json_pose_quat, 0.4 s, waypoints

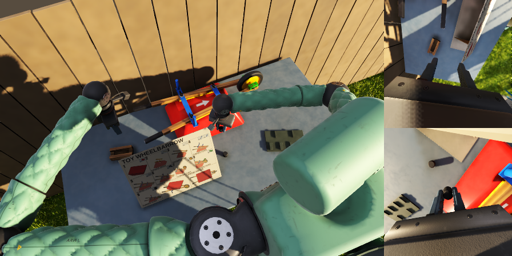R 585 4 155, 1 0 -100, 69 73 1, 22. L 631 441 402, 0 0 -100, -100 -2 0, 50. Base. Camera -5 283 1303, 49 -11 -87, -35 -93 -8
{"right": {"position": [0.585, 0.004, 0.155], "rotation": [0.002, 0.370, 0.929, 0.004], "gripper": 0.022}, "left": {"position": [0.631, 0.441, 0.402], "rotation": [0.002, 0.716, -0.699, 0.000], "gripper": 0.050}, "base": [0.000, 0.000, 0.000]}

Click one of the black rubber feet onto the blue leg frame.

{"right": {"position": [0.648, 0.031, 0.240], "rotation": [0.000, 0.271, 0.963, 0.002], "gripper": 0.020}}
